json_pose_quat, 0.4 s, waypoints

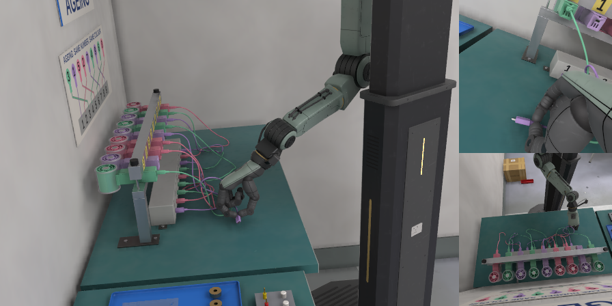R 58 460 19, -20 17 -96, 64 77 0, 0, tips 22 45 129, 25 64 131, 8 54 78, -13 50 70. Base. Camera -986 1089 713, 80 -47 -38, -53 -84 -7
{"arm": {"position": [0.058, 0.460, 0.019], "rotation": [0.125, -0.336, -0.933, -0.045], "gripper": 0.000, "thumb": [0.022, 0.045, 0.129], "index": [0.025, 0.064, 0.131], "middle": [0.008, 0.054, 0.078], "ring": [-0.013, 0.050, 0.070]}, "base": [0.000, 0.000, 0.000]}

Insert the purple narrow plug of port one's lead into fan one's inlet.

{"arm": {"position": [0.028, 0.469, 0.010], "rotation": [0.126, -0.327, -0.936, -0.043], "thumb": [0.023, 0.049, 0.127], "index": [0.026, 0.061, 0.129], "ring": [-0.013, 0.051, 0.069]}}
